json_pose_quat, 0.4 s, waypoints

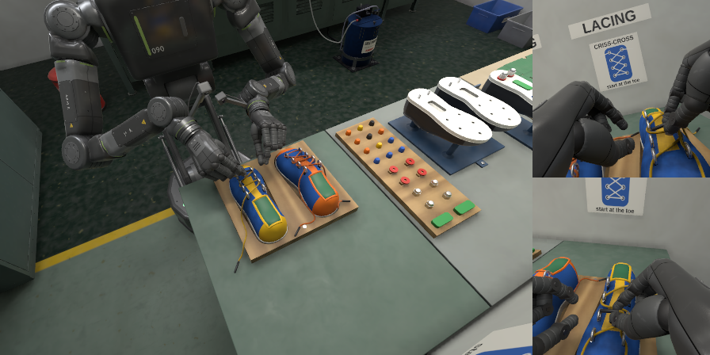R 532 19 105, 33 56 -76, 94 -18 28, 0, tips 15 38 125, 16 54 126, 7 45 65, -10 41 59, -21 41 53. L 523 85 104, 71 -39 -58, -68 -19 -71, 4, tips 15 -33 125, 16 -61 126, 6 -44 74, -10 -40 65, -21 -39 58. Base. Camera 927 -89 604, -56 24 -80, 45 89 -4
{"right": {"position": [0.532, 0.019, 0.105], "rotation": [0.102, -0.691, -0.633, -0.335], "gripper": 0.000, "thumb": [0.015, 0.038, 0.125], "index": [0.016, 0.054, 0.126], "middle": [0.007, 0.045, 0.065], "ring": [-0.010, 0.041, 0.059], "little": [-0.021, 0.041, 0.053]}, "left": {"position": [0.523, 0.085, 0.104], "rotation": [0.127, -0.634, 0.624, -0.438], "gripper": 0.004, "thumb": [0.015, -0.033, 0.125], "index": [0.016, -0.061, 0.126], "middle": [0.006, -0.044, 0.074], "ring": [-0.010, -0.040, 0.065], "little": [-0.021, -0.039, 0.058]}, "base": [0.000, 0.000, 0.000]}

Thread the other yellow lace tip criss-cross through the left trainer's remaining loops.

{"right": {"position": [0.539, 0.020, 0.090], "rotation": [0.071, -0.694, -0.642, -0.318], "thumb": [0.016, 0.045, 0.122], "index": [0.017, 0.047, 0.123], "little": [-0.021, 0.041, 0.052]}, "left": {"position": [0.524, 0.085, 0.104], "rotation": [0.131, -0.637, 0.624, -0.434], "gripper": 0.003, "thumb": [0.015, -0.034, 0.125], "index": [0.016, -0.060, 0.126], "ring": [-0.010, -0.040, 0.066], "little": [-0.021, -0.039, 0.060]}}
